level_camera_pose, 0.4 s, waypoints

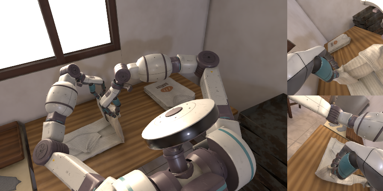R -192 742 864, 14 98 10, -91 17 -38, 0, tips 21 42 153, 31 59 154, 8 60 154. L -303 741 1049, 8 100 5, -78 9 -62, 1, tips 22 -45 153, 32 -67 155, 6 -66 154. Base. Camera 962, -2 58 81, 100 3 0
R452686466514598510409517462000t500500500i500500500m500500500 L424685512508600505422509438001t500500500i500500500m500500500 B500500500

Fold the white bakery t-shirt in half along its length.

R449685464515598510409518462000t505533487i497481490m499490494 L421685510508600505422509438000t503467485i496521490m501510495
